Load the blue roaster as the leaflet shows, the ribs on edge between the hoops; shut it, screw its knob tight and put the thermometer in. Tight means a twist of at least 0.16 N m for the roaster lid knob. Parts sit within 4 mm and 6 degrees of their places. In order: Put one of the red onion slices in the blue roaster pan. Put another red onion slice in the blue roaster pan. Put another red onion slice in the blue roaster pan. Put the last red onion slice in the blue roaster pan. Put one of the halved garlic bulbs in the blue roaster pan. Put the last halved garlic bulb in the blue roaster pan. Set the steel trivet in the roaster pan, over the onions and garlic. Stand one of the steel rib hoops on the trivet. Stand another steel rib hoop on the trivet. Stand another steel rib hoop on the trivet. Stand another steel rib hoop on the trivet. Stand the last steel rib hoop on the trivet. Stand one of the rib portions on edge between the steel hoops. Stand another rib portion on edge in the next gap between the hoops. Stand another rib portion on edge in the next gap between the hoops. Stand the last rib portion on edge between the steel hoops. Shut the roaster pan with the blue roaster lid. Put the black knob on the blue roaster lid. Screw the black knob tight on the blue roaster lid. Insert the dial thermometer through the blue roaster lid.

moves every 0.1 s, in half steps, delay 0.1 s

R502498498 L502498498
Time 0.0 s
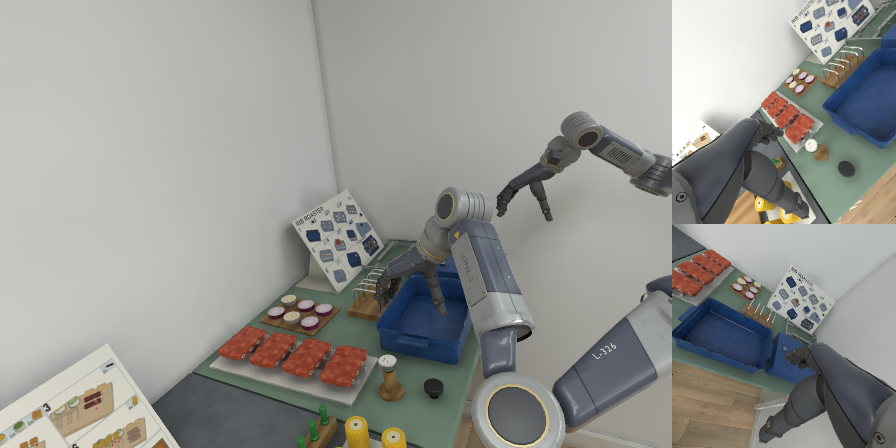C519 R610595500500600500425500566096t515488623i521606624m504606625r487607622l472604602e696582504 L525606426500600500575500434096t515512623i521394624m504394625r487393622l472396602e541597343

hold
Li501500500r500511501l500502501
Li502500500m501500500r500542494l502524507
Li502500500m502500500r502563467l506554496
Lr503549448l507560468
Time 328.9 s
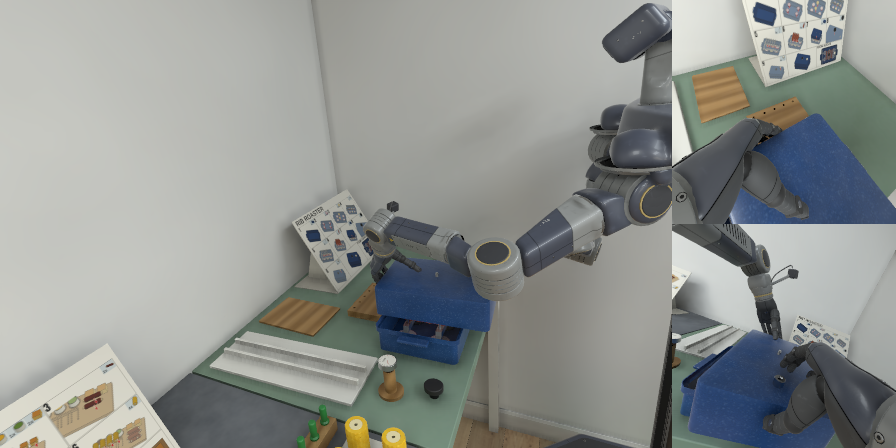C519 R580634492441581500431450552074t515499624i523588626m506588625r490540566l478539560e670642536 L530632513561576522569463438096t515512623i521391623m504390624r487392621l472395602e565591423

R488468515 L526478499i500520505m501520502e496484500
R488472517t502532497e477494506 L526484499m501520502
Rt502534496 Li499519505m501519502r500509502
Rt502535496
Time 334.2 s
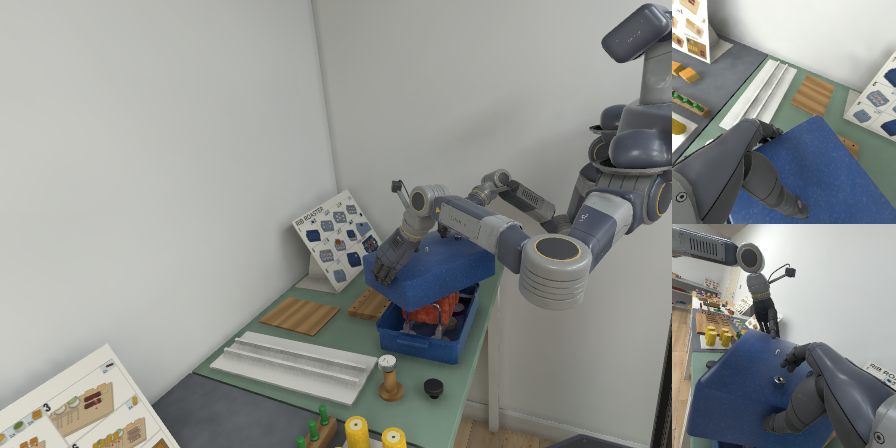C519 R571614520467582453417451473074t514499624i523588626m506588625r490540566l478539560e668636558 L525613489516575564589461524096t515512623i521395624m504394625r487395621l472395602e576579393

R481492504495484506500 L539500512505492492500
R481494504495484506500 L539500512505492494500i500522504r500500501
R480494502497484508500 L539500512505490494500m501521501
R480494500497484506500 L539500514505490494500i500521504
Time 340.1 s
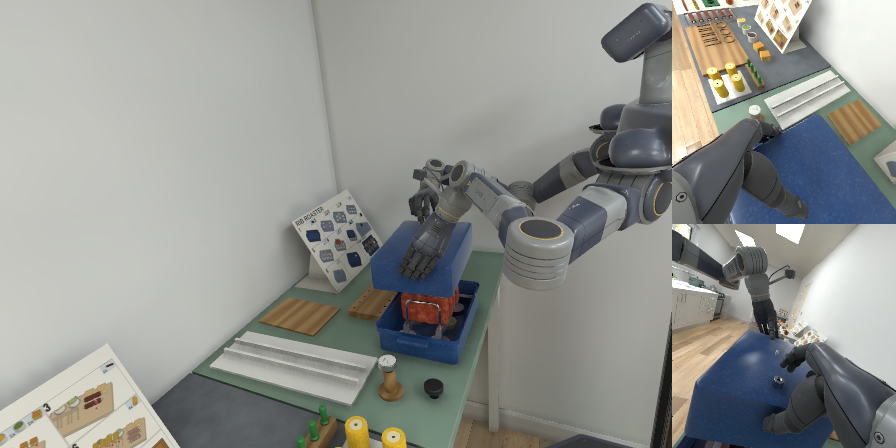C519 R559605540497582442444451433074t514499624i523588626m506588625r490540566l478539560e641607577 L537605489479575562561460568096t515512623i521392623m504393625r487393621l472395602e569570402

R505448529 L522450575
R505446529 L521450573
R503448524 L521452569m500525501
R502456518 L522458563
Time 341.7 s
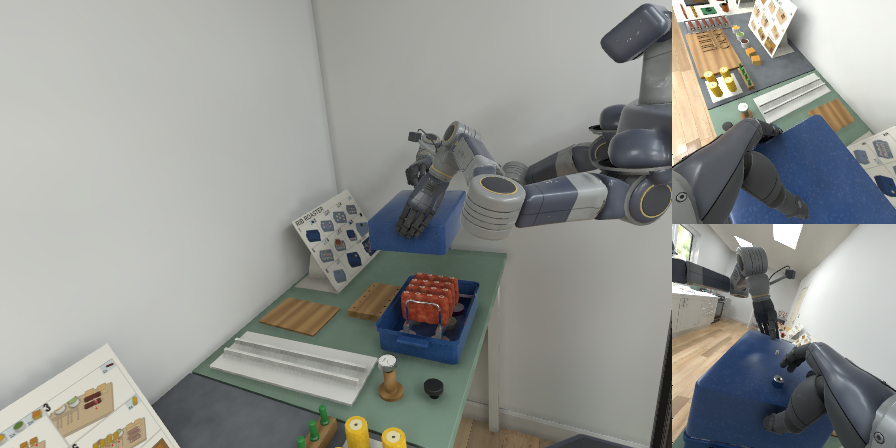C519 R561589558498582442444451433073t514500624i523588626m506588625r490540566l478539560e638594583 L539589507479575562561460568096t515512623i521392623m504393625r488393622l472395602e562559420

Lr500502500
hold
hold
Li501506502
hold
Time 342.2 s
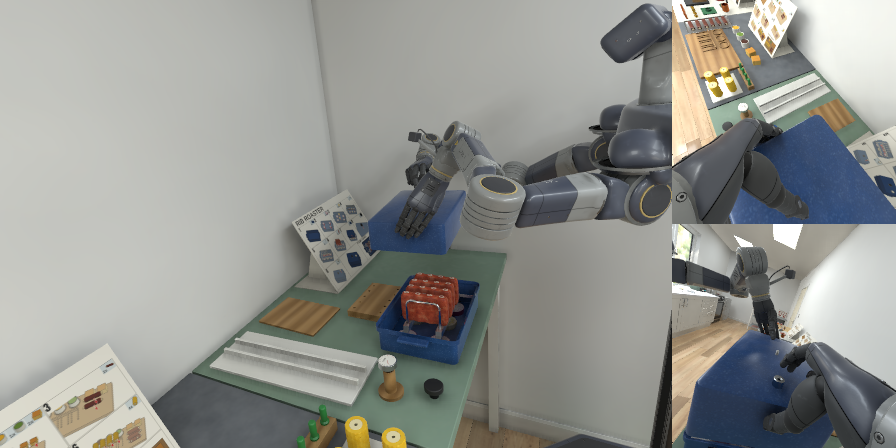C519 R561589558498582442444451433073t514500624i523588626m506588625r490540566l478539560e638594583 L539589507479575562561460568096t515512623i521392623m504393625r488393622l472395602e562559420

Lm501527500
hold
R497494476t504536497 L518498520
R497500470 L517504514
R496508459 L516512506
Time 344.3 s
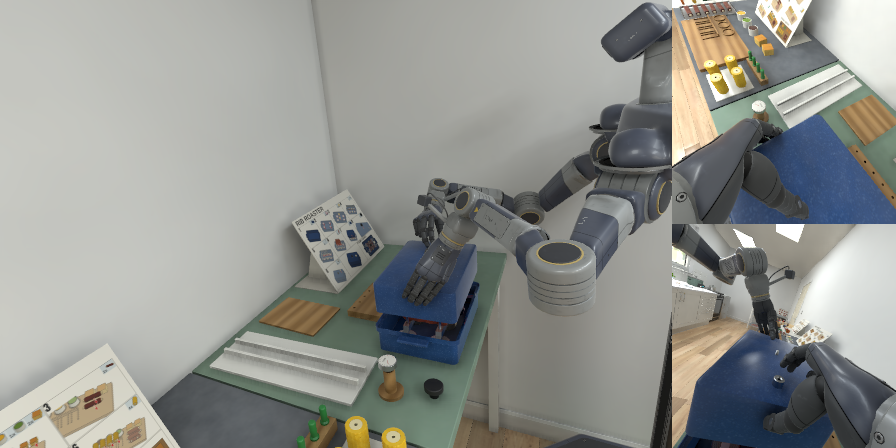C519 R560624531497581441444450434073t514500624i523588626m506588625r490540566l478539560e646618570 L537623480480576562562461568096t515512623i521392623m504393625r487393622l472395602e578581392

L517498526
hold
Li500505501r501502501
Li500505501
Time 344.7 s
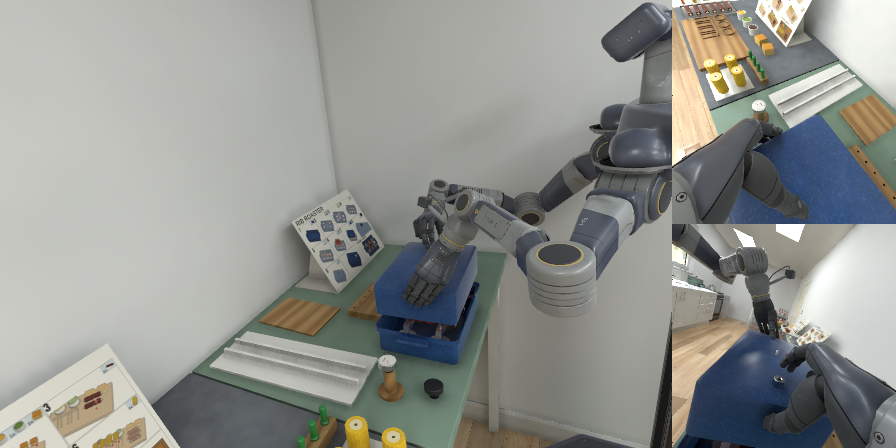C519 R560624531497581441444450434073t514500624i523588626m506588625r490540566l478539560e646618570 L537623480480576562562461568096t515512623i521392623m504393625r487393621l472395602e578581392

Li500505501
hold
hold
hold
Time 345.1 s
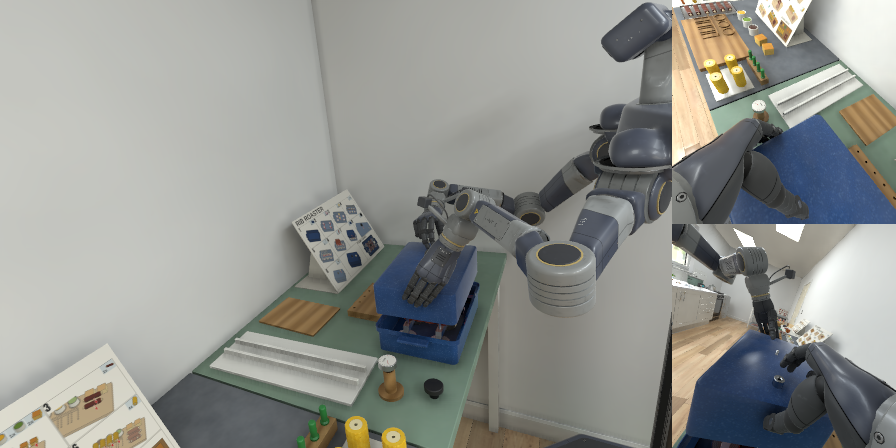C519 R560624531497581441444450434073t514500624i523588626m506588625r490540566l478539560e646618570 L537623480480576562562461568096t515512623i521392623m504393625r488393622l472395602e578581392

Rt504536497
R498500480494500501500 L517502526504508496500m500528500
R498510480492500501500 L517512526r500502500
R500522480490500501500t504536497 L518520524502508496500e491506513
R500530478490500501500 L518526524500506496500i500504501e489508513
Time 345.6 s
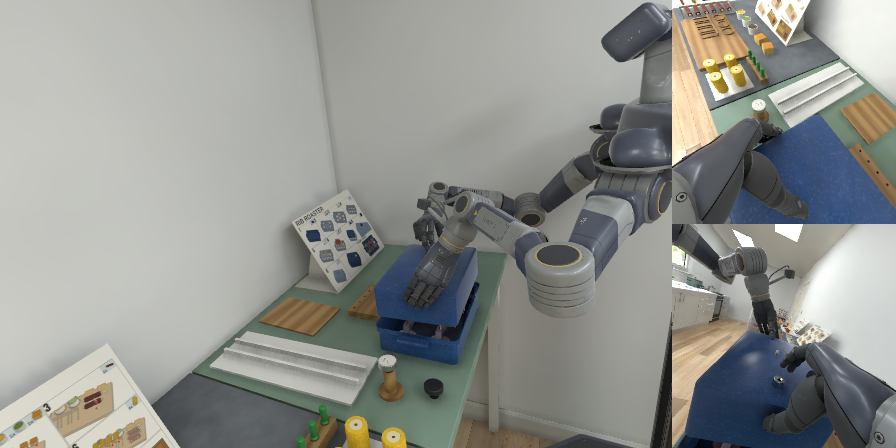C519 R560627531498580440443449435074t514499624i523588626m506588625r490540566l478539560e646620569 L537626480481577560563462568096t515512623i521392623m504393625r488393621l472395602e577581392

R500528478 L518526524502506496500i500504501m501528500e490510517
R500520480494500503500 L517524526r500502501
R500512482494500503500 L517516528
R497506486 L517510530
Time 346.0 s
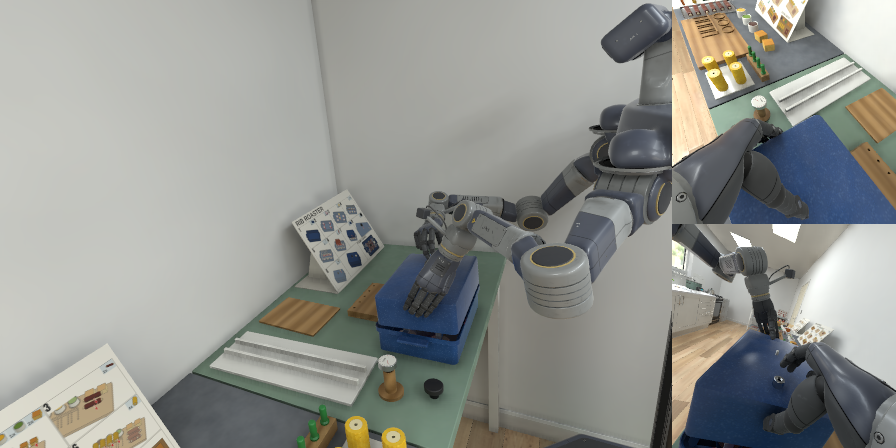C519 R560634531498579438442449436074t514499624i523588626m506588625r490540566l478539560e647621567 L537631480481579559562463569096t515512623i521392623m504393625r487393622l472395602e577583393

R497500490 L515506534
R495494491t504537496 L514502536
R495494489 L517500534
R497494486 L517500530m501529501
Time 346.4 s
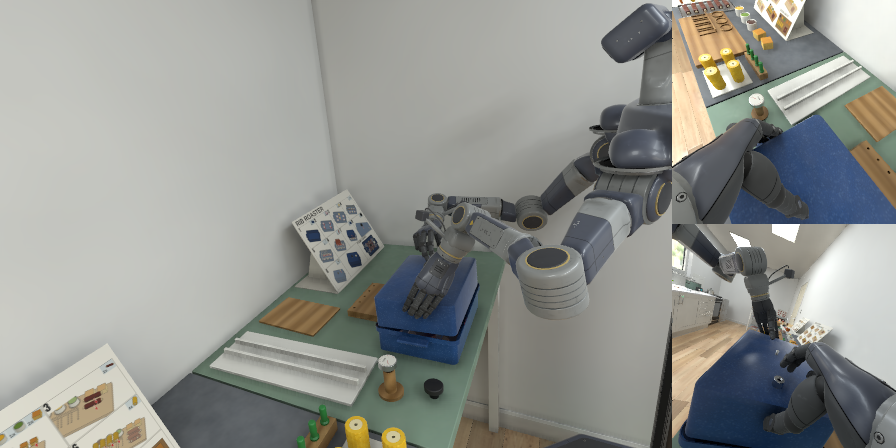C519 R559635533498578438442449437074t514499624i523588626m506588625r490540566l478539560e647621568 L536632482481579559562463569096t515512623i521392623m504393625r487393622l472395602e576584395

R500494482498500504500 L519502526i501504501
R500494480497500506500 L519504526508506499500
R500494480 L520504524510506499500
R500494480498500504500 L520504524
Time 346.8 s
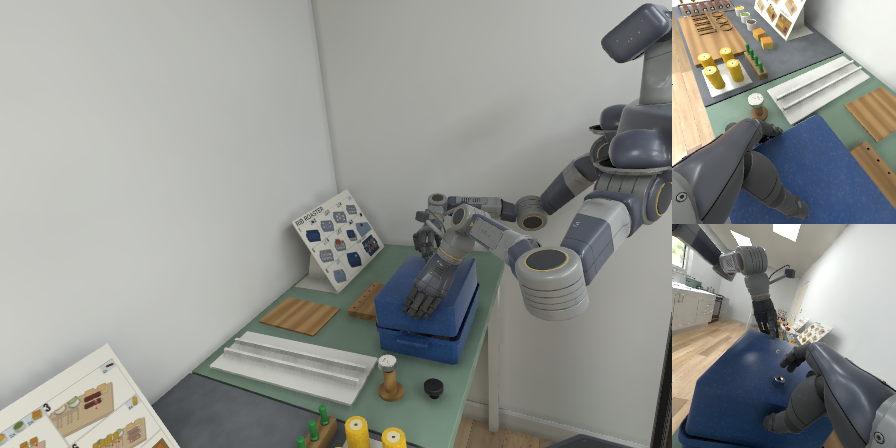C519 R559635533498579439443449436073t514500624i523588626m506588625r490540566l478539560e647621568 L536633482480578560562463569096t515512623i521392623m504393625r488393622l472395602e576585394

R500494478 L520504524i500504501
R500496478497498506500 L520504524510508499500i500504501
Rt504535497 L520504524i500504501
R500496478498500504500 L522504524
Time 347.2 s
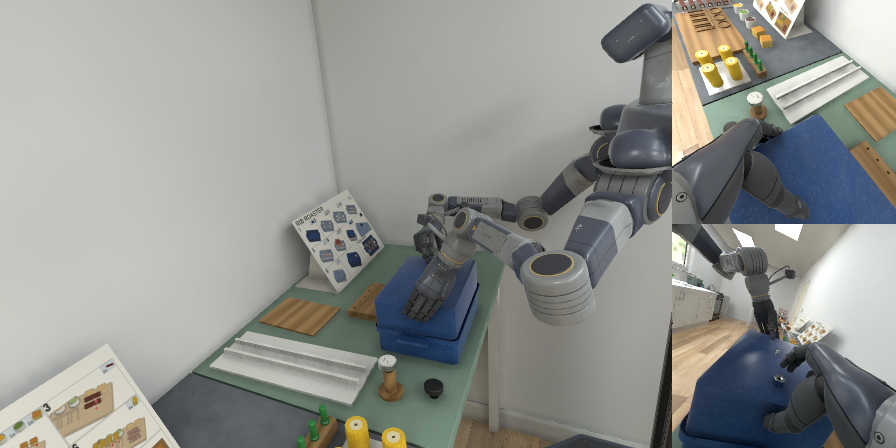C519 R559636532497580440444449435073t514500624i523588626m506588625r490540566l478539560e647621567 L537635481480577561563462568096t515512623i521392623m504393625r488393622l472395602e578586393

R500496478498500504500 L520504524508506499500
R500496480t504535497 L520504524510506499500m501529500
R500498478497500506500 L520504524
R500500476 L520506522
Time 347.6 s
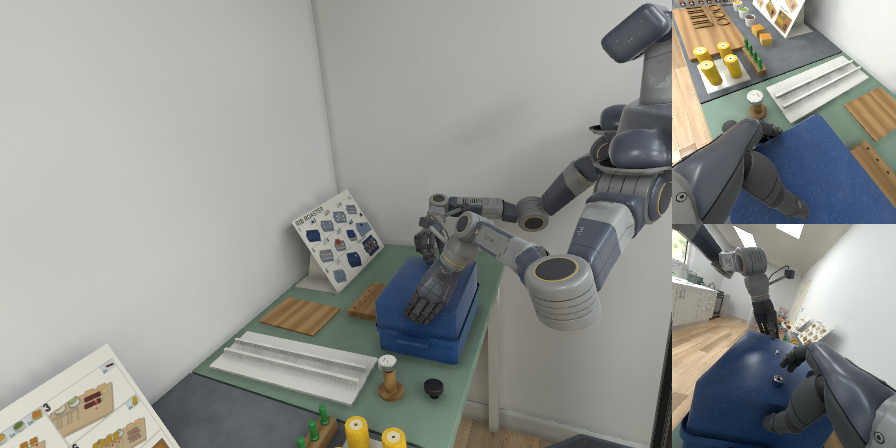C519 R560637532496581442444450434073t514500624i523588626m506588625r490540566l478539560e648622567 L537636481479576562563462567096t515512623i521392623m504393625r488393622l472395602e579588392

R500502476 L520506520
L520506522r500501500
Rt504534497
R498500476
Lm500528501
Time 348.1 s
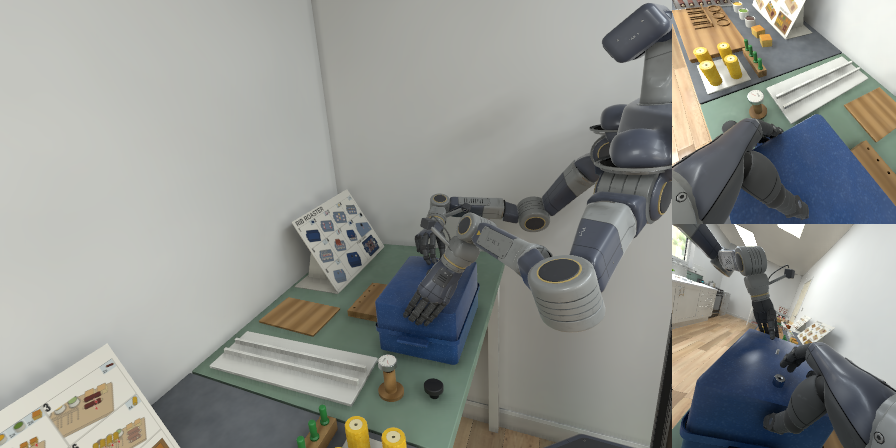C519 R560637532496582442444450434073t514500624i523588626m506588625r490540566l478539560e648622567 L537636481479576562564463568096t515512623i522393624m505394625r487394621l472395602e580588392

Li499503500r499501500
Lm499528501
Lr499500500
Li498502500
Lr500500501
hold
Lr501500500
R502500482 L516504520m499527501
R507500491 L513504513e502502498
R510500497t504532497 L509504507e505500494
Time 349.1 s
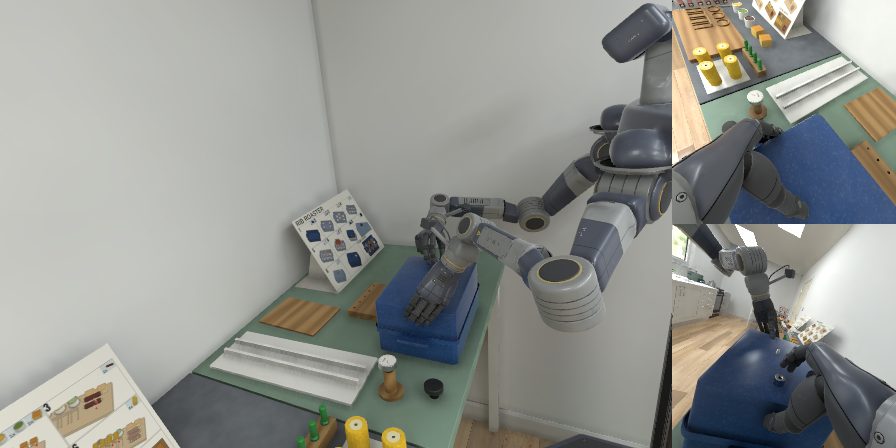C519 R560637532496581442444450434069t514504624i523588626m506588625r490540566l478539560e649622567 L537636480479575562564462567096t515512623i521394624m504396625r488393622l472395602e580588391

R512496503 L508504503m499525501e507502493
R509490509494498503500t504526498 L506498499e507498495
R504484517494496501500t503522498 L503492494504500496500i500496498m499519501
R501476514494496501500t502516498 L499486492502498498500i501496499m499516501
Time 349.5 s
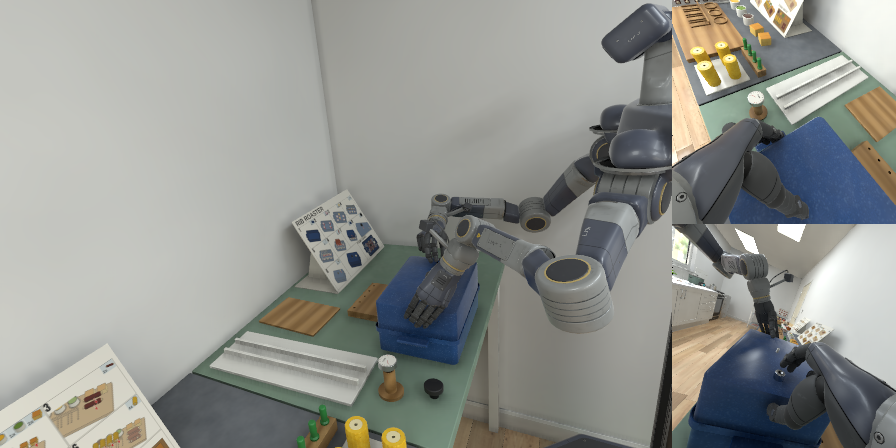C519 R562636536497580440445448435053t517520624i523588626m506588625r490540566l478539560e649622568 L536636478481575563564461566096t515512623i520398625m503405627r488393622l472395602e582587389

R501466506496496502500t501508499 L499480492500498498500m500511500
R502452500t500502500e490482515 L500472496m500506500
R502438498t500498500 L502462500m501501500
R504436500t498485501 L502450502m501498500e492474499
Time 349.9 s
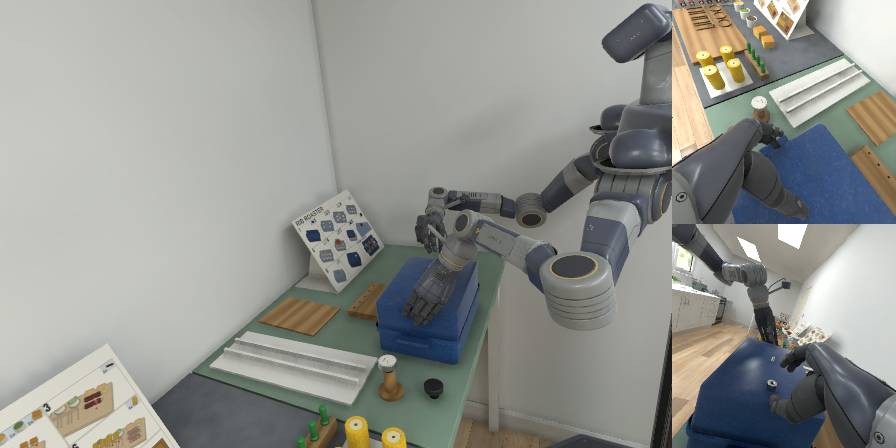C519 R561627536497579439446447435048t517525624i523588626m506588625r490540566l478539560e647619571 L535630477481575563563460567095t515512623i521394624m503410628r488393622l472395602e582584388

R504440500t498482501 L502444502m501495500e490468503
R504458500t498485500 L502446500m500488499e492470501
L504450500m500486498e491474505
R504496500 L504464500
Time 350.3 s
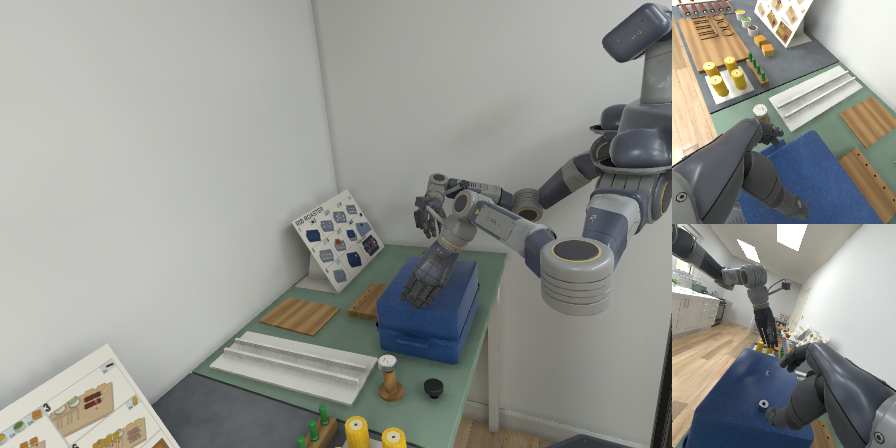C519 R562618536497579439446447434066t515507624i523588626m506588625r490540566l478539560e646616573 L535619477481575563563460567096t515512623i521394624m504399627r488393622l472395602e580577388

Lm500495499
L502496500
hold
hold
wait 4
